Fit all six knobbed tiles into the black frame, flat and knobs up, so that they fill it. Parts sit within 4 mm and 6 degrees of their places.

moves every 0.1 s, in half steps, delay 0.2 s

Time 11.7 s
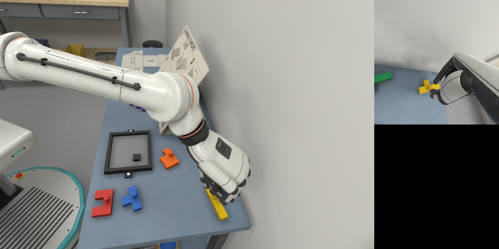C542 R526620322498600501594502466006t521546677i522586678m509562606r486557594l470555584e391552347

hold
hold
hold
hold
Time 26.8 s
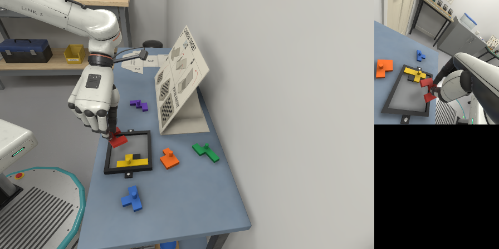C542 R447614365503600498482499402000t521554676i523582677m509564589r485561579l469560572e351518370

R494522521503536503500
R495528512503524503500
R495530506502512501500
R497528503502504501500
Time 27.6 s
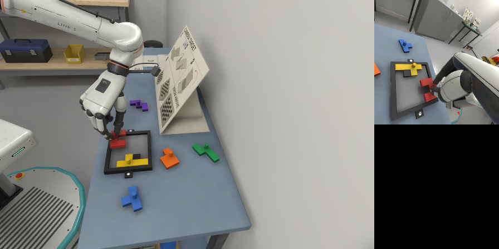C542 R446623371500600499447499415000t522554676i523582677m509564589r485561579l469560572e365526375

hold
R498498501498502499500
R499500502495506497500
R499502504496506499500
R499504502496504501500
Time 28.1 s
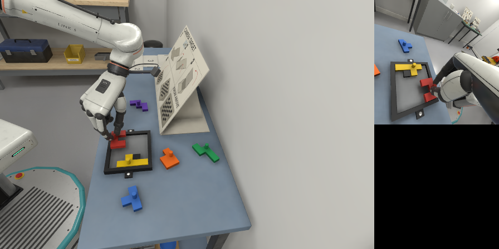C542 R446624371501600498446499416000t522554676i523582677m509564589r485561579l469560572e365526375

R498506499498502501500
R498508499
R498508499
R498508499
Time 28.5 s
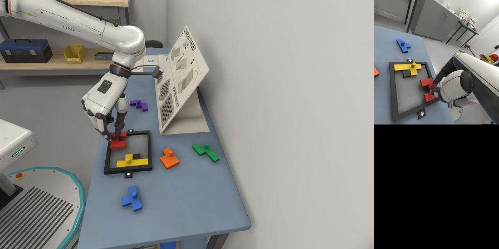C542 R446625372501600495444497417000t522554676i523582677m509564589r485561579l469560572e367528376

R498508499
R498506499
R496504499
R496502499
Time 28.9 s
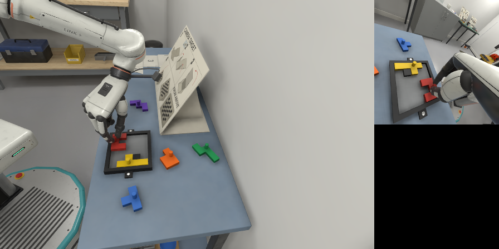C542 R446627371501600495444497417000t522554676i523582677m509564589r485561579l469560572e368528376

R496502501t502517494
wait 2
R498500499
hold
Rt501508498i501492498
Rt501500500i500500501
Rt500499500i500501500
Rt500499500i500501500
Rt500498500i500502499
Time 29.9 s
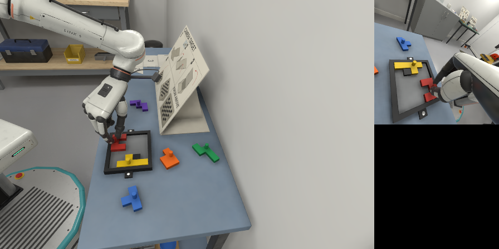C542 R446628372501600495444497417000t522553676i522583678m509563589r485561579l469560572e368528376

hold
hold
Rt500498500m500499503r500499502l500499502
R498492499t500497500m500500503
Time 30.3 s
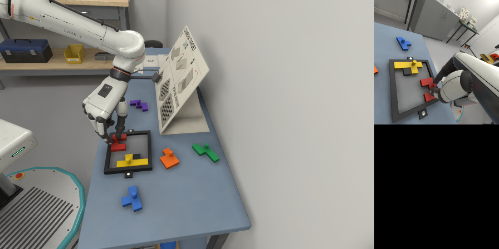C542 R446628372501600495444497417002t522550676i523585677m509563589r485561579l469560572e368528376

R498484499m500499510r500497509l501497507
R498472501t500498500i499500500m500499507r500498506l502496506
R499464502r501496506l501498507
R502462514500496500500m500498505r500499507l501499505
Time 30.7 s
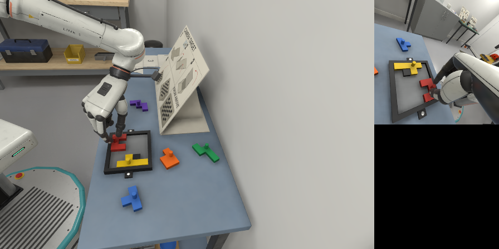C542 R446626372501600496444497417005t522548676i523586678m509562596r486558585l469557577e367528376

R505466530502490499500m500498505l500501504
R508478556502480499500l501500503
R515488585502470499500m499501503
R517498608501464502500r500500501
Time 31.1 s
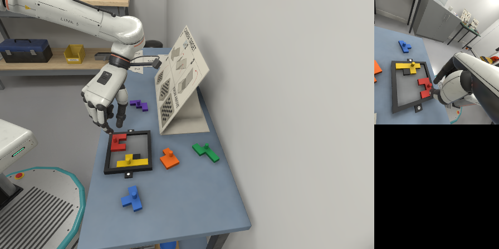C542 R447619377501600497449498414004t521547676i522586678m509560602r486557593l469556583e366527377

R521500619502460501500
R521500621504458499500i501500500m499501502
R521500619504458499500
R520504611504462501500
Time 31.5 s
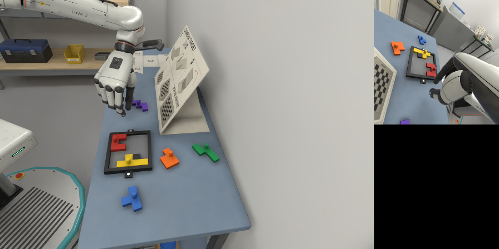C542 R452618400500600497474498403005t521547676i522586678m509561604r486557594l470555585e367530386

R516508591504468501500m500501500
R513510565504476499500
R507512539503484497500
R503510518
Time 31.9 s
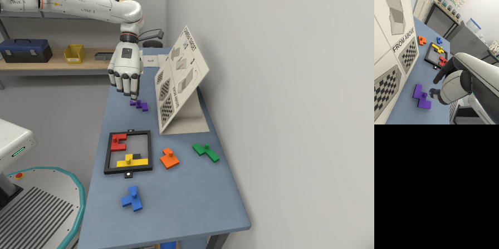C542 R456620423499600498500498400005t521547676i523586678m508562605r486557594l470555585e369537397

R499506504504498499500
R500504500
hold
hold
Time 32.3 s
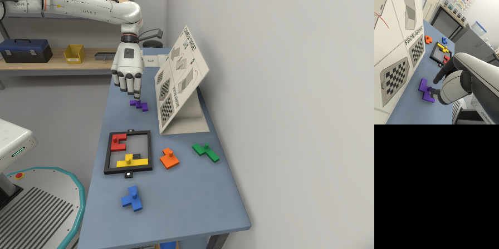C542 R457622427500600500505500400006t521547676i523586678m508562605r486557594l470555585e369539399

hold
R498504499
R498512499
R498522499
R498526499
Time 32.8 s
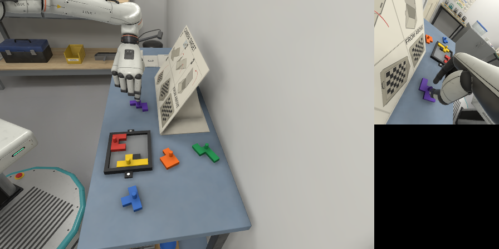C542 R457623427500600500505500400006t521547676i523586678m508562605r486557594l470555585e369539399

R498522499
R499514498
R499506498
Rm499500500
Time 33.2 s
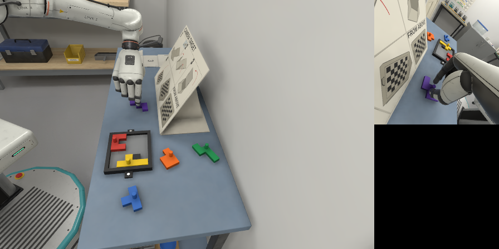C542 R457629427500600500505500400006t521547676i523586678m508562605r486557594l470555585e370540400

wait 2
Rt500502500
Rt500504500i501497500
hold
Rt500503500
Rt499503500i500497500
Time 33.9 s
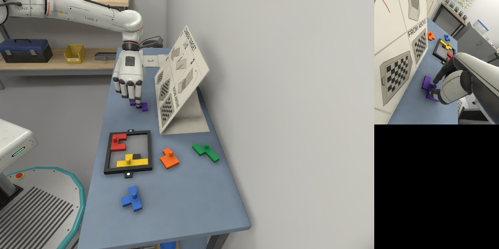C542 R457629427500600500505500400004t522549676i524585678m507562605r486557594l470555585e370540400

Rt500503500
Rt500499500i499501500
Rt501506498i500495498m501500499r500500498l500500499
Rt501513496i501488496m501500495r500500496l501500496
Rt502518494i502484494r500500496
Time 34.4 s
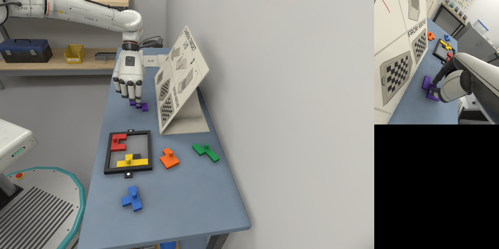C542 R457629427500600500505500400000t521551677i524583678m507562605r486557594l470555585e370540400

R498496499m500500495r500500496l501501496
R499488496i502484494m501500496r500500496l501501496
R500474492500496500500m501500496r500501496
R501460481500486500500m501500496r500501496l500501497
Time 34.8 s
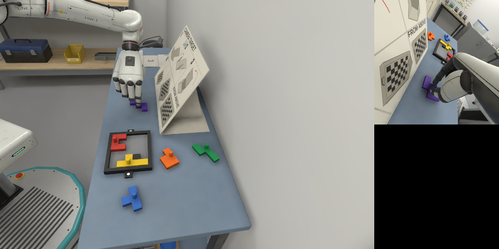C542 R457629427500600500505500400000t522553676i524581677m508562600r486557589l470556580e370540400

R502450466500476500500m500500496r500501496l500501497
R504448444500460500500m500500496r500501496l500501497
R508452422500446500500m500500496r500501496l500501497
R511468409500436500500m500501496r499501497
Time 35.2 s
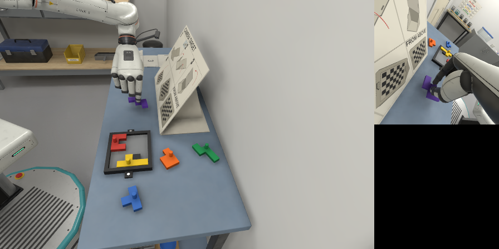C542 R458620422500600500519500402000t522553676i524581677m509562594r486557584l470558576e366534396

R511484403499432498500
R509494403501430498500m500501498r499502499l500501499
R509496403501430498500
R509496403501432498500
